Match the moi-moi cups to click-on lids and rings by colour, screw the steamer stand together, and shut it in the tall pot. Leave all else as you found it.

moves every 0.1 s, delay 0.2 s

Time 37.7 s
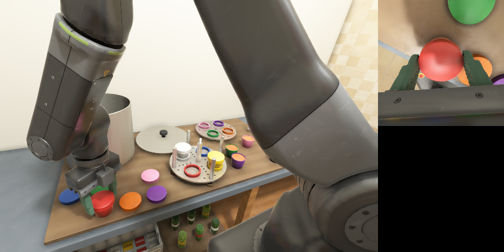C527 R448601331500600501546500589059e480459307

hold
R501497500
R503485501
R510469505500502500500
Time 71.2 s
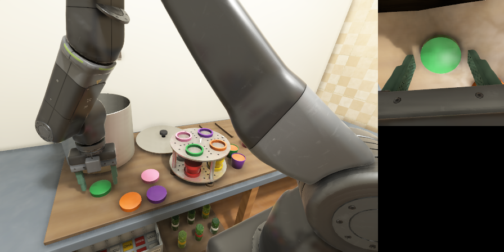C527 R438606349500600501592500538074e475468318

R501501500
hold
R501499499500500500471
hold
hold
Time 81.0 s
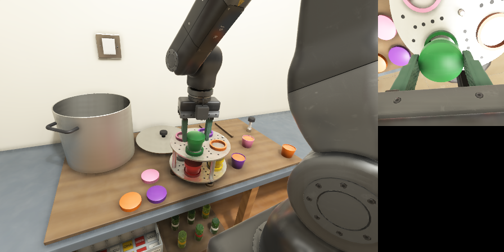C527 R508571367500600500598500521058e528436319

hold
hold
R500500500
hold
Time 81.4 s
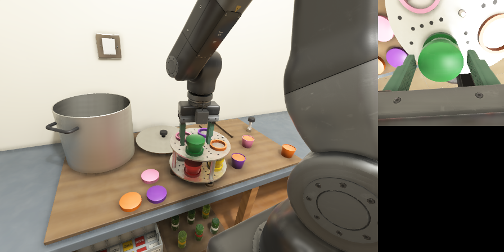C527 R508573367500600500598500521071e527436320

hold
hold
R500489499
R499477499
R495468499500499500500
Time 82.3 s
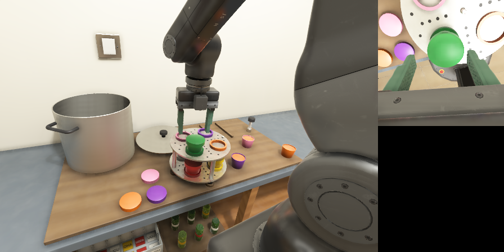C527 R503560367499600501597500523071e532433312

R452517498500493500500
R453517497500494501500
R457520497500494501500
R471531498500496500500
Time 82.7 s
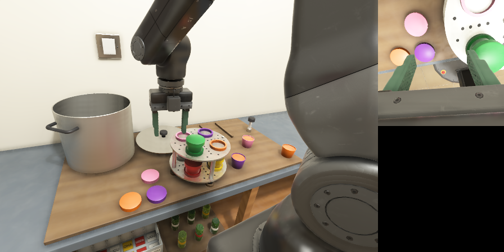C527 R483566365501600500594499533071e517438317

R486542499500498500500
R496546500500499501500
R500543500
R502534500
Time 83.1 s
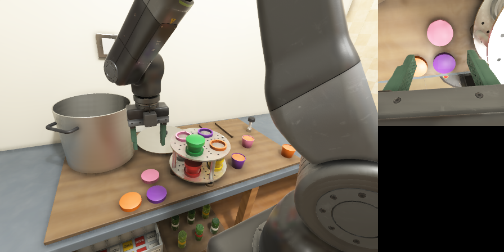C527 R472581364501600500593499538071e502448324

R502523499
R501511499
R501503499
hold
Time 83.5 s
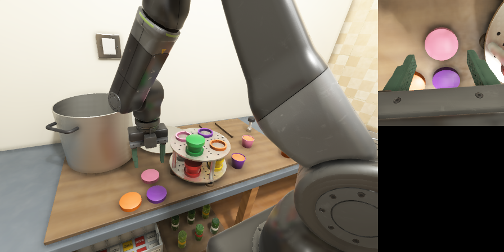C527 R472595364500600500592500538071e495454329

hold
hold
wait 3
R502507500
R503516500
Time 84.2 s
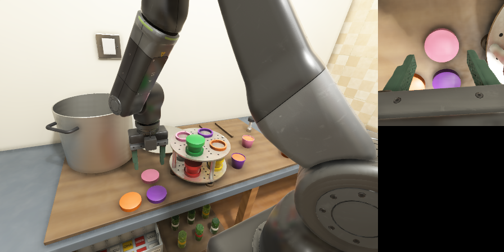C527 R472595364500600500592500538071e495454329

R502522500
R501523500
R501519499
R501514499
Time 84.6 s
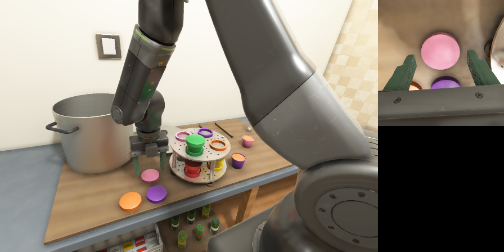C527 R472604365500600500592500538071e490460333

R501507499
hold
hold
R501499500500500500473
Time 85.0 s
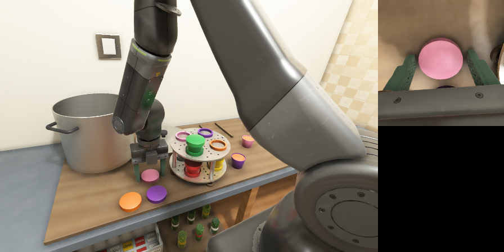C527 R472608364500600500592500538071e488463334

hold
hold
hold
hold
hold
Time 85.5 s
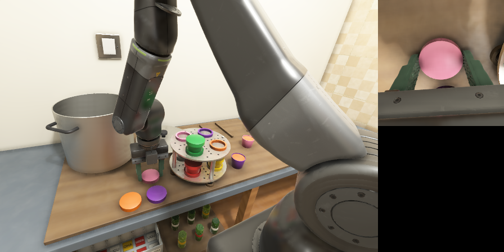C527 R472608365500600500592500538059e488463334

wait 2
R501488499
R501475499
R501461499
R502453500
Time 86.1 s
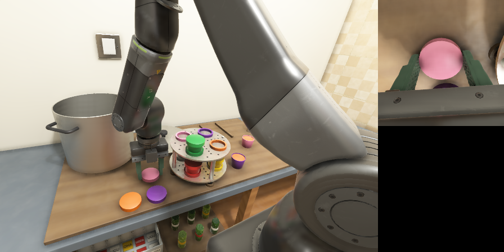C527 R472603364500600500592500538058e491459332

R503448501
R505448504
R511454514
R519462524
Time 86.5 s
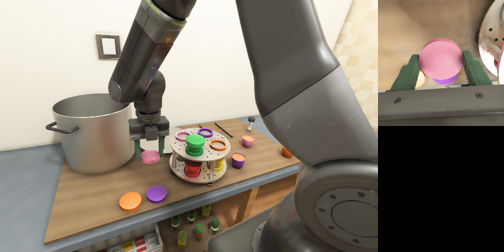C527 R473581365500600500592500538058e505446324

R528478533
R533492537
R537500537
R540502535
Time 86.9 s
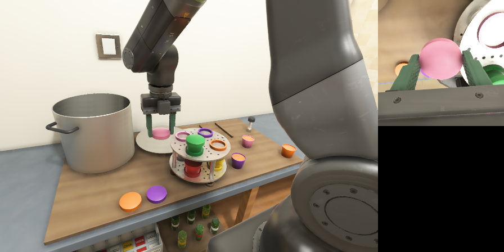C527 R484571378500600500592500538058e515442327

R543502532
R545502529
R547502525
R548502522
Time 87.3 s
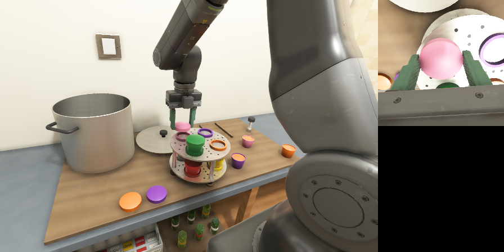C527 R501572393500600500592500538058e522444336

R549502520
R550502519
R550501519
R549501519
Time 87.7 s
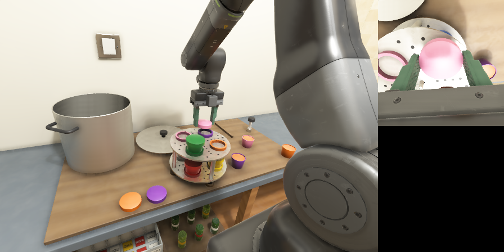C527 R522573403500600500592500538058e531445343

R549502519
R549502518
R550502518
R549502518
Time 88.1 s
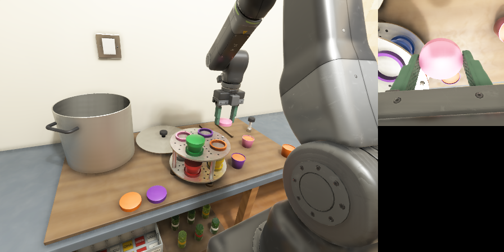C527 R543574412500600500592500538058e540447349

R548505519
R546510518
R538522514
R527532510
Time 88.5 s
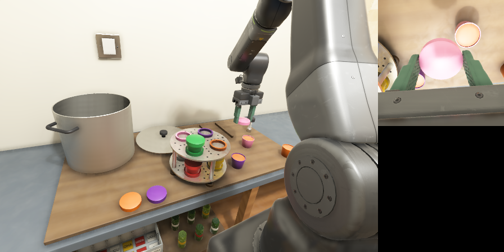C527 R564577421500600500592500538058e550452358

R514531505
R505523501
R501512498
hold
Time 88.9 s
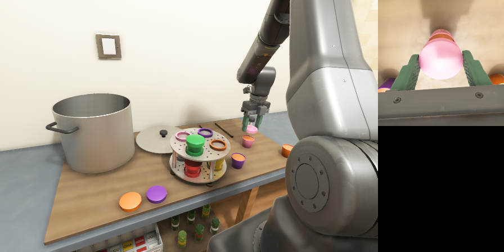C527 R572590424500600500592500538058e554460367

hold
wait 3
R498499499
hold
hold
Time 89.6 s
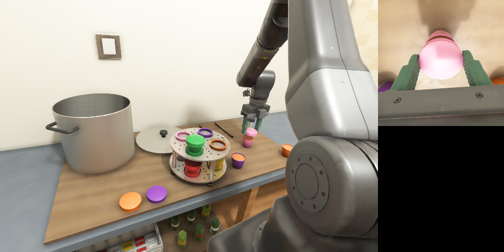C527 R572591424500600500592500538058e554461367

hold
R500507499
R500515499
R500517499
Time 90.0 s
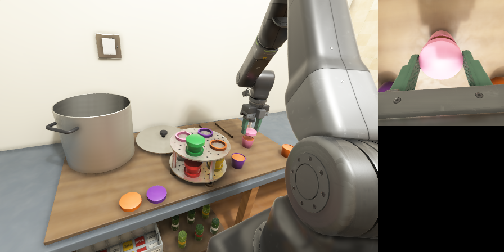C527 R572592424500600500592500538058e554461368

R500515499
R500513498
R500511499
R500510499
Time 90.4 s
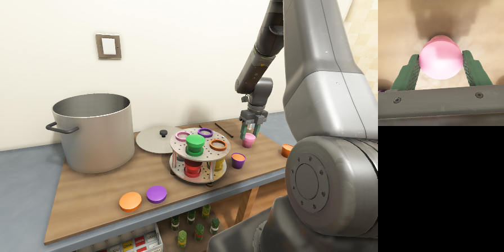C527 R572599424500600500592500538058e554466372

R499513499
R499514499
hold
R500509498
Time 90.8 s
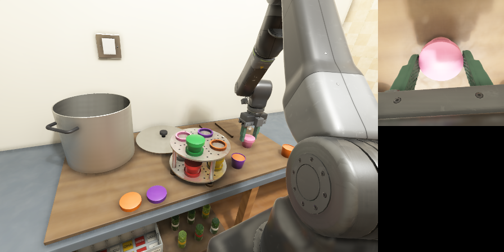C527 R572601424500600500593500538059e554467373

hold
R500507498
R500497498
R500485498
R499466499
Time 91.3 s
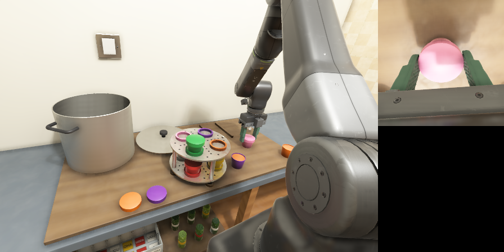C527 R572601424500600500592500538058e554467373

R498453498
R492448495
R485451492
R474460486
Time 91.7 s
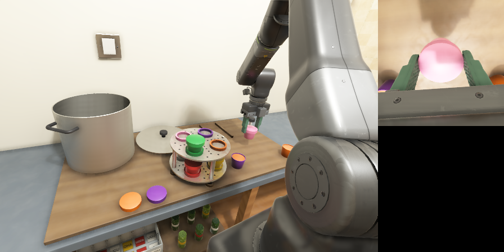C527 R571583424500600500592500538058e554456363

R464471482
R457482479
R454489477
R453493476
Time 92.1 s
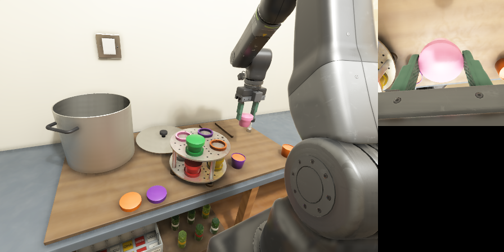C527 R557570417500600500592499538058e547447350

R453494476
R453494477
R453494477
R453494477
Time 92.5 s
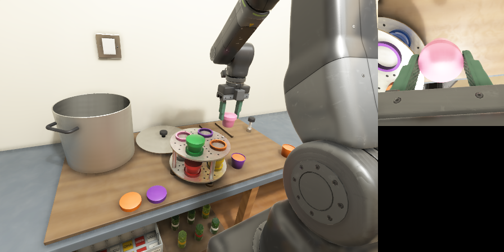C527 R536568406501600500592499538058e538443341

R453494476
R454494477
R454494477
R456494478
